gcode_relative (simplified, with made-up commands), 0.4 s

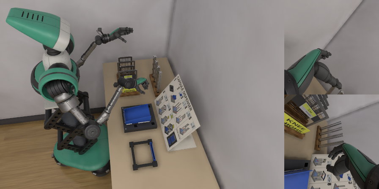R 518 -143 196, 50 -21 -84, 56 82 13, 24, tips 15 27 124, 24 66 125, 6 66 125, -10 40 66, -21 39 60. L 498 253 374, 80 -59 -5, -58 -76 -29, 96, tips 15 12 123, 21 -106 124, 4 -106 125, -13 -107 122, -28 -104 102. Base. Camera 231 -1029 1209, 19 63 -75, 96 -26 3

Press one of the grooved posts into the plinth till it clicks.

T1 G91 G1 X0.0 Y0.0 Z0.0 A0.0 B0.0 C0.0 S24.3
M100 (base) -2.4 78.0 -3.5
